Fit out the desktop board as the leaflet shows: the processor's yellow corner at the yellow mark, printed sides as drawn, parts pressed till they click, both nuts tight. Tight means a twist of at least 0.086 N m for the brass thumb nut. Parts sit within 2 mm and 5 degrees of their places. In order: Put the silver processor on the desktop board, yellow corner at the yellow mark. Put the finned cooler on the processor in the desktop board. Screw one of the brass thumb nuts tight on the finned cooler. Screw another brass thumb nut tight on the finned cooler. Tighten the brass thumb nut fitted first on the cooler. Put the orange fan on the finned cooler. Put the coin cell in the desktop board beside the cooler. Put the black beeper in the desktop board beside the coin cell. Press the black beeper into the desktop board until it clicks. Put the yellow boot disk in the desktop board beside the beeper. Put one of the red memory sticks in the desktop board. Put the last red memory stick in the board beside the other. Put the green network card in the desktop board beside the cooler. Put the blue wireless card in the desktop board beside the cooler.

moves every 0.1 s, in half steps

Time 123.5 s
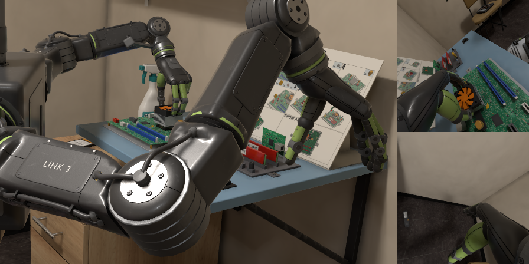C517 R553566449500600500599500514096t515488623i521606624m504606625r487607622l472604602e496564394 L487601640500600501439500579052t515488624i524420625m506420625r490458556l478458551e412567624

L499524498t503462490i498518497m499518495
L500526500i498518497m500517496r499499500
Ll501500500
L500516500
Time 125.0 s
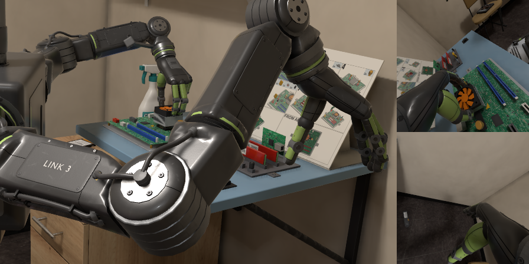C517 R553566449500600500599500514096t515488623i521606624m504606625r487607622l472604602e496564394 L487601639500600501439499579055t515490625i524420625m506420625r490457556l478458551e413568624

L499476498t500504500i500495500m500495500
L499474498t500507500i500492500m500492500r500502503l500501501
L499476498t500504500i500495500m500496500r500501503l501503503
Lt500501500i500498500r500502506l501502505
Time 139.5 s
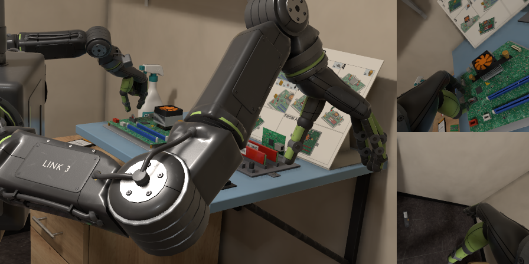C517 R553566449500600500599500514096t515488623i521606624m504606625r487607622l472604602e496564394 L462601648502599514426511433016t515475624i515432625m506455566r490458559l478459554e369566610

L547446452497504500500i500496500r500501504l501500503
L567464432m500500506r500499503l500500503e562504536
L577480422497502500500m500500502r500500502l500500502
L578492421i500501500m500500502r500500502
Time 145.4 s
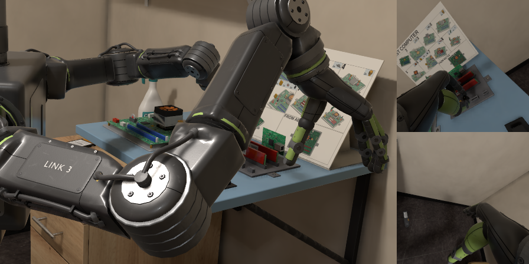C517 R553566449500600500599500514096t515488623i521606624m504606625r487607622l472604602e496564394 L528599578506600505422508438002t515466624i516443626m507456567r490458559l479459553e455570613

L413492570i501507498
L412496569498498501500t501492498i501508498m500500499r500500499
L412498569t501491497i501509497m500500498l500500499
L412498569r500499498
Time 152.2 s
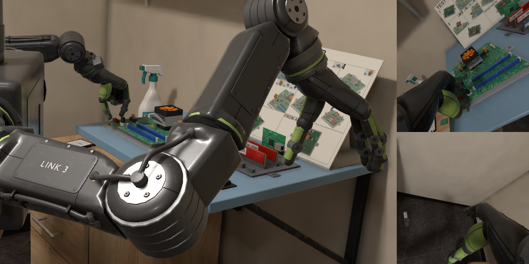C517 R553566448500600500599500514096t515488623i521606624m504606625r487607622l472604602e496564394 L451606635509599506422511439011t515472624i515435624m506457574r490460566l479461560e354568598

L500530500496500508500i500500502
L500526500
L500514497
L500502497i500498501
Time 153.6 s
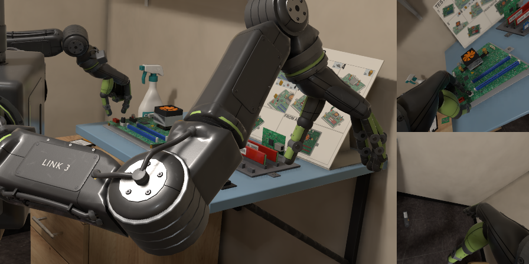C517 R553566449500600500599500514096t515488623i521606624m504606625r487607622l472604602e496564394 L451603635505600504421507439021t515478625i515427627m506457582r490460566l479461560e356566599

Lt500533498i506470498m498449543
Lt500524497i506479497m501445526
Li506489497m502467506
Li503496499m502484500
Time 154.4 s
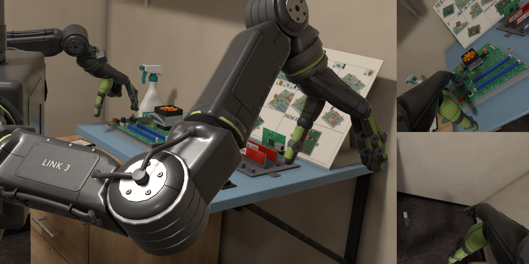C517 R553566449500600500599500514096t515488623i521606624m504606625r487607622l472604602e496564394 L451602635505600505421507439095t515508624i523399625m506397626r490460566l479461560e356566599

L517466490t500485501i500512500m500511500
L533458478t500487500i500511500m500511500
L558464461t500486500i500512500m500511500e548496544
L580478450t500487500i500512500m500512500
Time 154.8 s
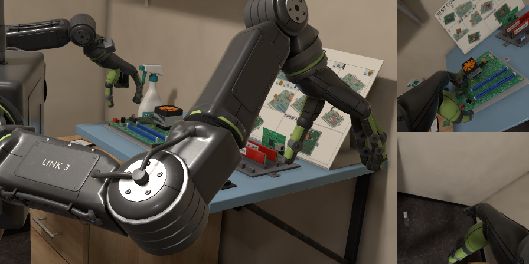C517 R553566449500600500599500514096t515488623i521606624m504606625r487607622l472604602e496564394 L459595630506600504421507439058t515488624i523416626m506413626r490460566l479461560e362564605

L592488443t500489500i500512500m500512500
L596496438t500492500i500512500m500512500
L593498438t500501500i500501500m500501500
L593498438t501494499i500503499m500504499r500500499l500500499
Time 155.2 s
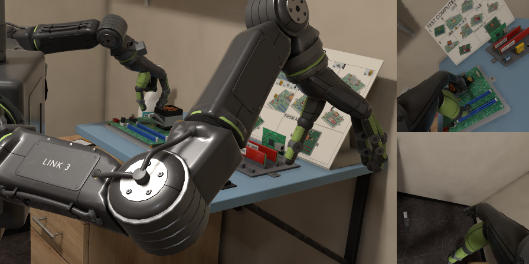C517 R553566449500600500599500514096t515488623i521606624m504606625r487607622l472604602e496564394 L479594617505600504421507439036t515478625i523428626m506426626r490460566l479461560e383563618

L594498439t500499499r501500500l500499500
L594498439t501492498i500506499m500507498r500500498l500499499
L593498438t500500501i500502500m500504500r500500501l500500501
L593498438t500498500i500500501m500501500r499500500l500501500
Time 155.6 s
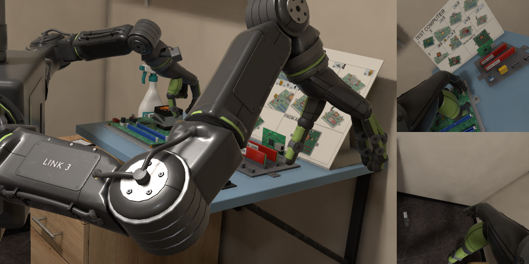C517 R553566449500600500599500514096t515488623i521606624m504606625r487607622l472604602e496564394 L500594604505600504421507439026t516473623i523432625m506431624r490460565l479461559e413567624

L593498438t499502501i500499501m500500501r500500501
L592502439t500496499i500502500m500502500r500500499l500500499
L584514442t500502501i500501500m500500501r500500501l501500500e604510472
L573526450
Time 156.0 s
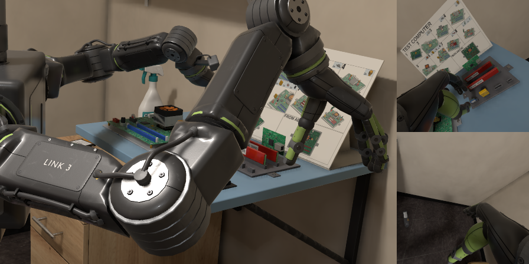C517 R553566449500600500599500514096t515488623i521606624m504606625r487607622l472604602e496564394 L520595591505600504421506439025t515472624i523432625m506432625r490460566l479461559e440570620

L544530469i500499500m500499500l500500501
L516530485t500501500
L502520496
L497510500r500500499
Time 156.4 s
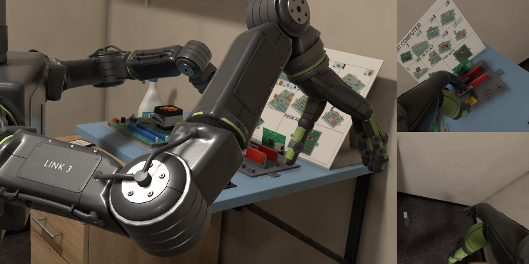C517 R553566449500600500599500514096t515488623i521606624m504606625r487607622l472604602e496564394 L526602587505600504421507439029t515475625i523431625m506431625r490460567l478461560e446573617

hold
hold
hold
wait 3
L496498501
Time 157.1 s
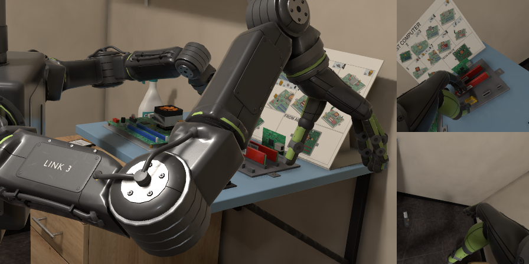C517 R553566449500600500599500514096t515488623i521606624m504606625r487607622l472604602e496564394 L526602587506600504421507439029t515475625i523431625m506431625r490460566l478461560e445573618

hold
hold
hold
L498506497t500494500i500504500m500505500
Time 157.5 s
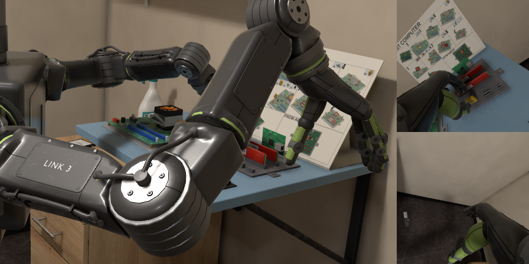C517 R553566449500600500599500514096t515488623i521606624m504606625r487607622l472604602e496564394 L526602587506600504421507439029t515475625i523431625m506431625r490460566l478461560e445573618

L498514494
L498520497t500495500i500505500m500505500
L499522498501502502500t500495500i500505500m500505500
L497516500t500495500i500505500m500505500
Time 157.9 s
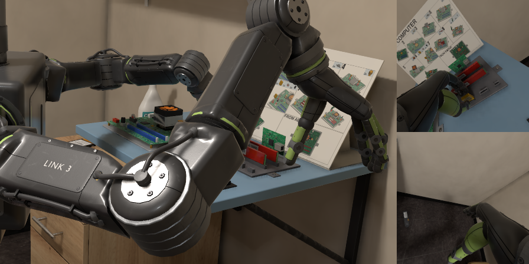C517 R553566449500600500599500514096t515488623i521606624m504606625r487607622l472604602e496564394 L526607587505600504421506439015t515468625i523438625m506438625r490460566l478461560e445575618

L499510498t500495500i500505500m500505500
Lt500495500i500505500m500505500
Lt500495500i500505500m500505500
Lt500495500i500505500m500505500
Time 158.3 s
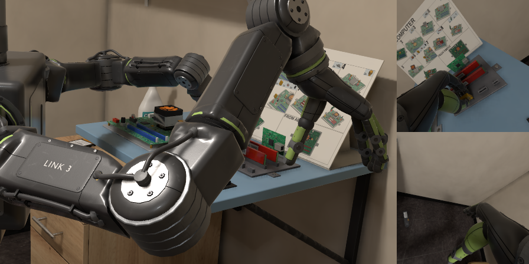C517 R553566449500600500599500514096t515488623i521606624m504606625r487607622l472604602e496564394 L526608586505600504421507439005t515464625i524443626m506443626r490460566l478461560e445575618

Lt500496498i500502499m500502499
Lt501489496i499504498m500504497r500499498l501499498
Lt502482493i498507497m499507496r500500497
Lt502481493i498509497m499509496r500500497l501500497
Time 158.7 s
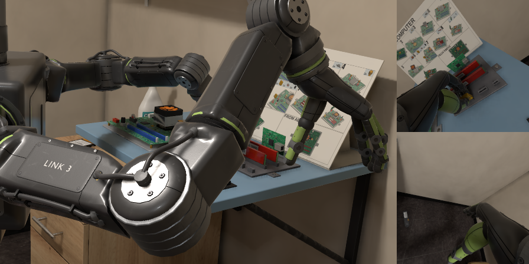C517 R553566449500600500599500514096t515488623i521606624m504606625r487607622l472604602e496564394 L526608586505600504421506439003t515462624i523443625m506444625r490460564l479460558e445575618

Lr500500497l501500497
Li498509496r500500497
Lr500500497l500500498
Lr500500497l500500498
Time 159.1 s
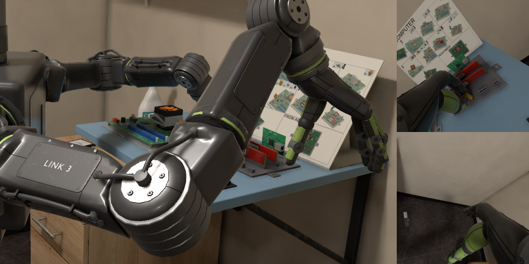C517 R553566449500600500599500514096t515488623i521606624m504606625r487607622l472604602e496564394 L526608586505600504421507439003t515462624i523444625m506444625r490460560l479460555e445575618

L497494500
L497488500i499509497r500499497l500499498
L497478500
L494468502
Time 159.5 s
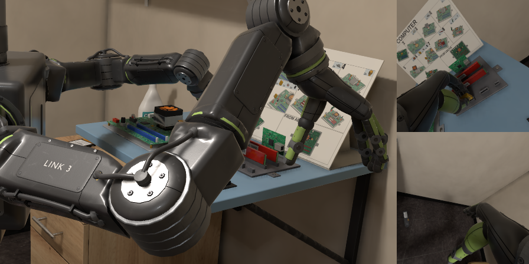C517 R553566449500600500599500514096t515488623i521606624m504606625r487607622l472604602e496564394 L526605587505600504421507439003t515462624i524444625m506444625r490459557l478459553e445574618

L476452515r500499499l500499498
L455442534
L433456550
L417478562r499499499
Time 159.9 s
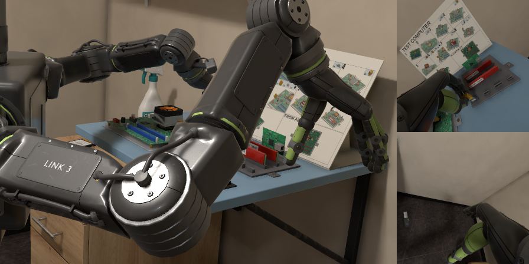C517 R553566449500600500599500514096t515488623i521606624m504606625r487607622l472604602e496564394 L515596595505600505421507439003t515462624i524444625m506444625r490458556l478459551e435571621

L408492567
L408496567
L411498564
L412498566
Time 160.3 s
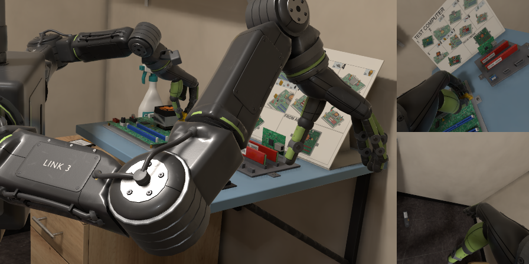C517 R553566449500600500599500514096t515488623i521606624m504606625r487607622l472604602e496564394 L495596610505600505421507439003t515462624i524444625m506444625r490458556l478458551e407566624

L412498566e373480478
L409498566
L409496566499500498500
L411496564
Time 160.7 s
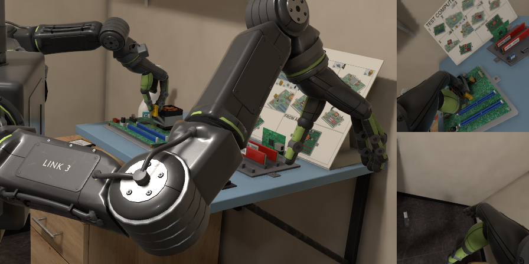C517 R553566449500600500599500514096t515488623i521606624m504606625r487607622l472604602e496564394 L475596625506600504421507440003t515462624i524444625m506444625r490458556l478458551e380562617

L412496566e409498448
L414500565e422506449
L412506566e432508449
L418512561e446510455
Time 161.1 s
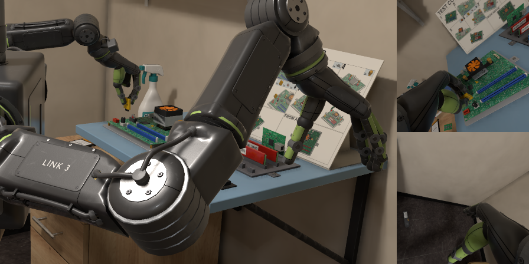C517 R553566449500600500599500514096t515488623i521606624m504606625r487607622l472604602e496564394 L456597639506600504421507439003t515462624i524444625m506444625r490458556l478458551e362563605

L444520542
L470524523
L489518508
L498510501
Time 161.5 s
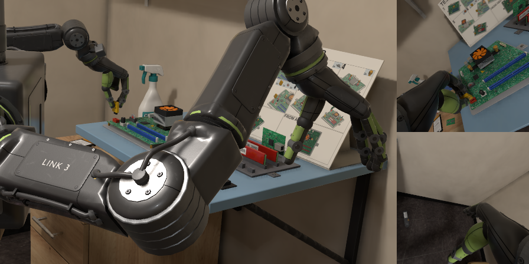C517 R553566449500600500599500514096t515488623i521606624m504606625r487607622l472604602e496564394 L449601644506600504421507439003t515462624i524444625m506444625r490458556l478458551e357564600

hold
L500500497
L500500497
hold
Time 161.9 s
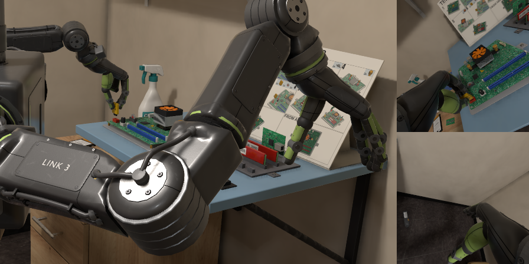C517 R553566449500600500599500514096t515488623i521606624m504606625r487607622l472604602e496564394 L449602644505600504421507439003t515462624i524444625m506444625r490458556l478458551e357564600

L502498499
hold
hold
hold
L503498498
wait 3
L503502500500500503500
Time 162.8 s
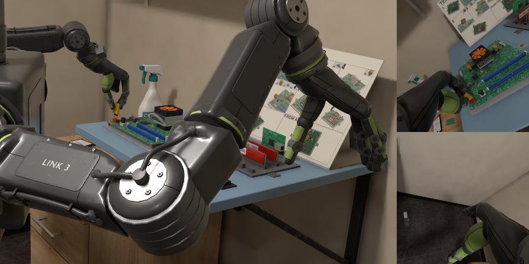C517 R553566449500600500599500514096t515488623i521606624m504606625r487607622l472604602e496564394 L450602644505600504421507439003t515462624i524444625m506444625r490458556l478458551e357564600

L504504502498500504500
L504506502499500506500
L501504502499498506500
L503504500
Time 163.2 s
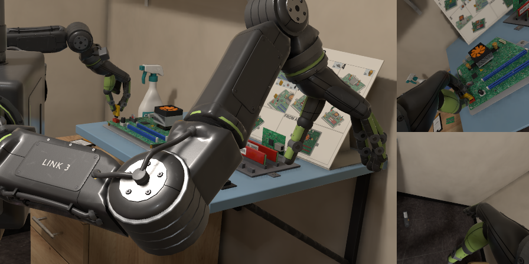C517 R553566449500600500599500514096t515488623i521606624m504606625r487607622l472604602e496564394 L450603645502600503421503439003t515462624i524444625m506444625r490458556l478458551e359563602

L502506499
L500508497
L500508497
hold
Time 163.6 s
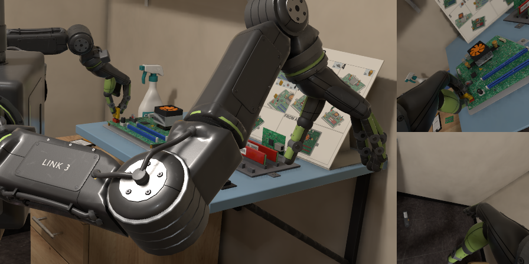C517 R553566449500600500599500514096t515488623i521606624m504606625r487607622l472604602e496564394 L450605645501600503421503439003t515462624i524444625m506444625r490458556l478458551e359563602

hold
hold
L502506499t503474489i497513495m500513493r500499500
L502512499t503471487i497515494m499515492
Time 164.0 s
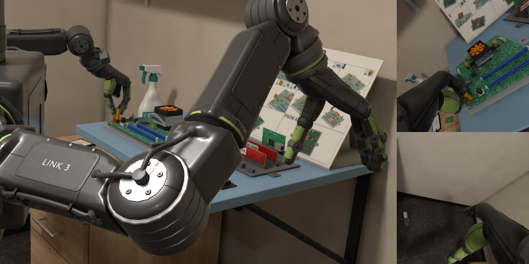C517 R553566449500600500599500514096t515488623i521606624m504606625r487607622l472604602e496564394 L450606645502600504421503439002t515462624i523444625m506444625r490458556l478458551e359563602

L500518497t503471486
L500524500
L500524500m502514492
Lt505470485m503513493
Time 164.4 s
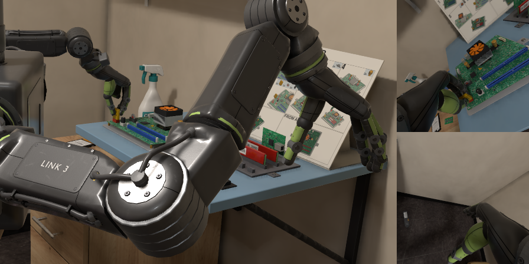C517 R553566448500600500599500514096t515488623i521606624m504606625r487607622l472604602e496564394 L450606645503600504421505439002t514462624i523445625m503445624r490457556l478458551e359563602

L500516500
L500508500
L502500499
L502494499
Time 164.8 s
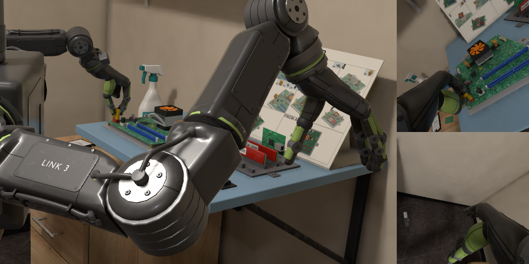C517 R553566449500600500599500514096t515488623i521606624m504606625r487607622l472604602e496564394 L450606645502600503421504439002t515461624i524445625m507445625r490457556l478458551e359563602

hold
L500494497500502500500
hold
hold
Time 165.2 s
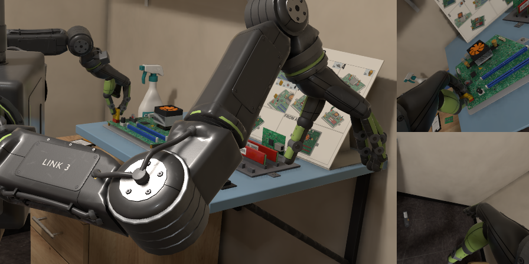C517 R553566449500600500599500514096t515488623i521606624m504606625r487607622l472604602e496564394 L450606645502600503421503439002t515461624i524444625m507444625r490457556l478458551e359563602

Lt502477490i498511495m499511494
L503492498t501492498i499504499m500504499
L503488498t500501500i500499500m500499500
L502484496t500503500i500497500m500497500
L500474497t500504499i500495499m500495499
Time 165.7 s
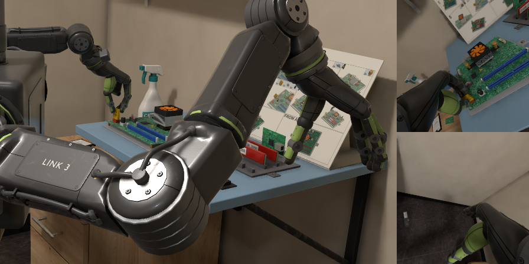C517 R553566449500600500599500514096t515488623i521606624m504606625r487607622l472604602e496564394 L450604644502600503421503439008t515465624i524442625m507442625r490457556l478458551e359563602

L503468498t500511500i500488500m500488500r500502503l500501504
L522456489t500510500i500490500m500491500r500502506l500501503e516498515
L546448475502500499500t500506500i500494500r500502506l501502505e530498527
L572460463r500500502l500500503e551498542
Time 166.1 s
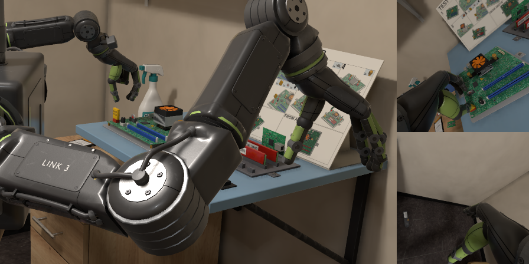C517 R553566449500600500599500514096t515488623i521606624m504606625r487607622l472604602e496564394 L457594641503600504421505439027t515474624i524432625m507432625r490460562l478460555e362562605

L591478454502500499500m499499500r500500502l500500503
L602492449r500500502
L600498447502500499500l501500502
L599498448502500496500r500500502
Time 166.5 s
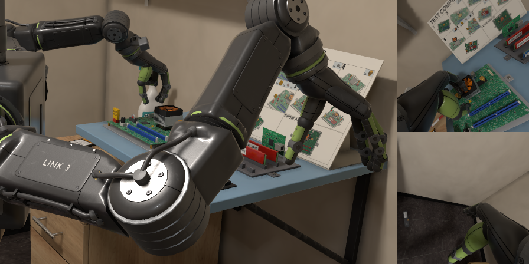C517 R553566449500600500599500514096t515488623i521606624m504606625r487607622l472604602e496564394 L479593631503600505421506439028t515474624i524432625m506431625r490459564l478460558e380561616

L599498448r500500502
L599498448l500501501
L599498448502500499500
L600498447502500496500
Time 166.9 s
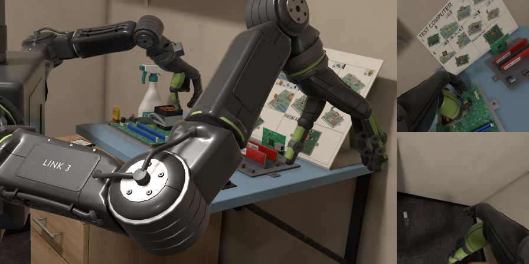C517 R553566449500600500599500514096t515488623i521606624m504606625r487607622l472604602e496564394 L501593620505600505421507439028t515474624i524432625m506431625r490460566l478461559e404565624

L599498448
L598498447503500498500
L598498447503500498500e614516485
L598498447502500496500e611508474
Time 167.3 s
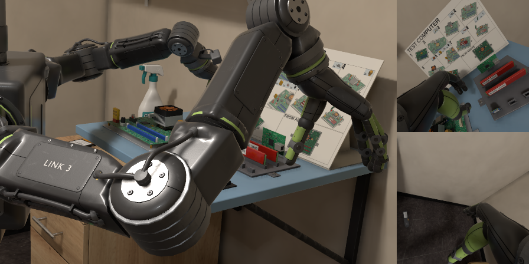C517 R553566449500600500599500514096t515488623i521606624m504606625r487607622l472604602e496564394 L523593609507600506421509439028t515474624i524432625m506431625r490459566l478461559e430571623

L596498448
L593510450502500496500
L588522454
L560536467502500496500
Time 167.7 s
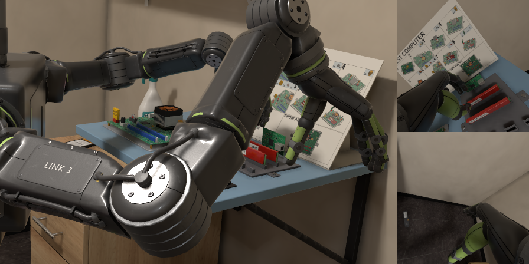C517 R553566449500600500599500514096t515488623i521606624m504606625r487607622l472604602e496564394 L543597598508599507421511439028t515474624i524432625m506431625r490459566l478461559e452573615

L530540483
L506530495
L499516498
hold
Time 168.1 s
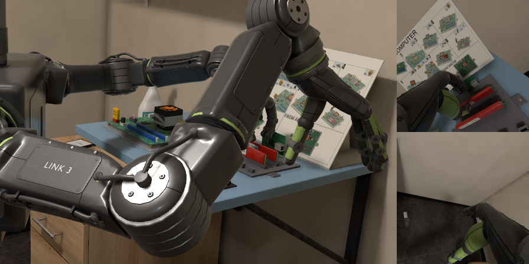C517 R553566449500600500599500514096t515488623i521606624m504606625r487607622l472604602e496564394 L545602597509599507421512439028t515474624i524432625m506431625r490459566l478461559e454576613

hold
L498498501
hold
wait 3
L496496501
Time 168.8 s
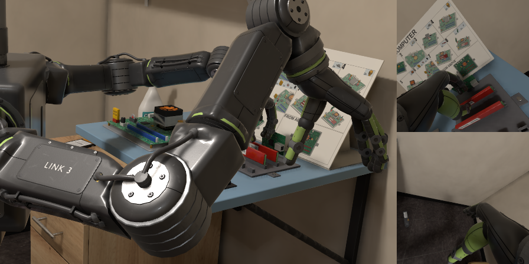C517 R553566449500600500599500514096t515488623i521606624m504606625r487607622l472604602e496564394 L545603597510599507421512439028t515474624i524432625m506431625r490459566l478461559e454576613

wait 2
L499498498
hold
L498502497t500496500i500504500m500504500
L496508495500498500500
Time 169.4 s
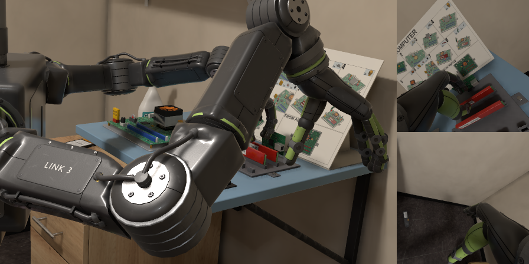C517 R553566449500600500599500514096t515488623i521606624m504606625r487607622l472604602e496564394 L545603597510599507421512439026t515474624i524433625m506432625r490459566l478461559e454576613

L498516494t500496500i500504500m500504500
L499522496t500497500i500504500m500504500
L499520498t500497500i500504500m500504500
L497514500t500497500i500504500m500504500
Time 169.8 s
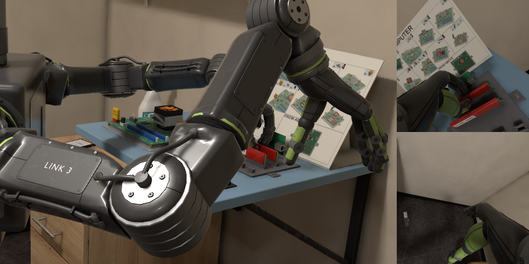C517 R553566449500600500599500514096t515488623i521606624m504606625r487607622l472604602e496564394 L545607597509599507422512439016t515469624i524438625m506438625r490459566l478461559e454578613

L499506498t500497500i500504500m500504500
Lt500497500i500504500m500504500
Lt500497500i500505500m500504500
L497498500t499497500i500505500m500505500
